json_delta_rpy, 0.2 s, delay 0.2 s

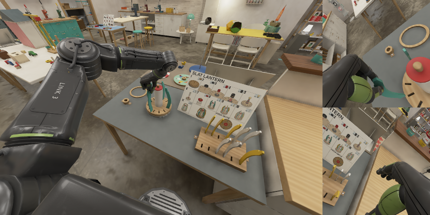R 351 -342 1196, 1 0 -100, 97 -25 1, 96, tips 15 -12 123, 21 106 124, 4 106 125, -13 107 122, -28 104 102. L 560 233 1029, -2 3 -100, -15 -99 -3, 0, tips 15 -38 124, 16 -54 126, 6 -45 63, -10 -43 56, -22 -42 51. Base. Head 17 46. Camera 100 22 1409, 67 21 -72, 30 -96 0

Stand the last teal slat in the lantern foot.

{"left": {"position": {"x": 6.1, "y": 2.7, "z": -2.9}}}
